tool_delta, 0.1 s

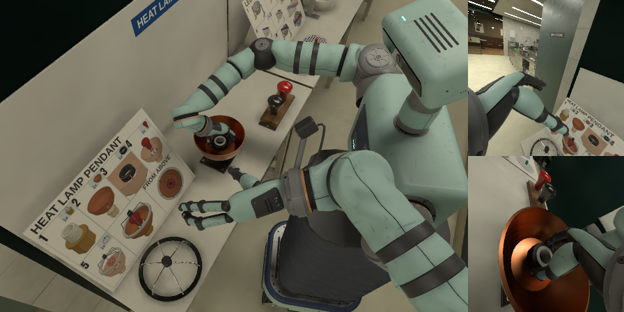R -45 856 629, 0 100 0, 95 0 30, 47, tips 13 10 105, 18 71 105, 3 70 105. L -33 421 221, -67 53 52, 66 13 74, 81, tips 13 10 103, 18 -89 104, 3 -89 105. Base. Camera 935, 0 83 56, 100 0 0

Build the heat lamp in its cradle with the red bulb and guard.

R501500502500500553485t502522496i499485498m500491498 L500500500500500500500 B500500500
